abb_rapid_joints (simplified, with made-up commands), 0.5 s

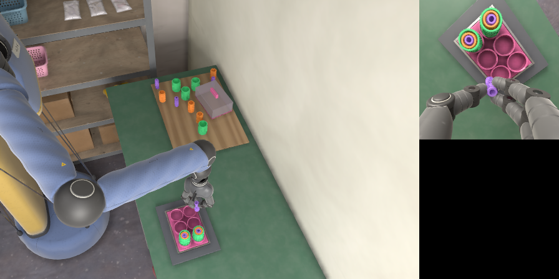R joints 95 76 -116 99 -69 -2 -21, 624 -650 983, 0 0 -100, -69 72 0, 4, tips 0 -13 175, 15 14 177, -15 13 177. Torso joints 894. Camera 334 -1280 2363, 26 53 -81, 92 -38 5
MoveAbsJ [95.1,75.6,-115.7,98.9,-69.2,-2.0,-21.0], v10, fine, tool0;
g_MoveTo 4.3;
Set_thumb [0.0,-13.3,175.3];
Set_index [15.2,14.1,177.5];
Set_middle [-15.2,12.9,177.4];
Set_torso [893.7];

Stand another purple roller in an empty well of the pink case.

MoveAbsJ [93.7,78.9,-115.6,97.9,-68.1,-2.7,-24.3], v150, fine, tool0;
g_MoveTo 0.0;
Set_thumb [0.0,1.7,168.3];
Set_index [15.2,0.1,171.5];
Set_middle [-15.2,-0.9,171.5];
